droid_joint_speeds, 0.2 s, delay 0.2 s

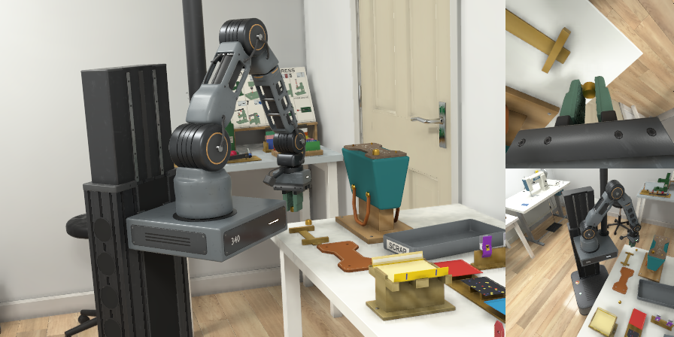R joints -83 30 126 -1 24 -9, 103 359 61, 1 1 -100, -100 -5 -1, 17. Torso joints 502. Base. Camera 1114 -1377 543, -54 82 -18, 84 54 -6

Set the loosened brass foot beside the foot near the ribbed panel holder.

[0.01, 0.16, -0.03, 0.04, -0.13, -0.01, 1.00, 0.000, 0.000, 0.000, 0.00]
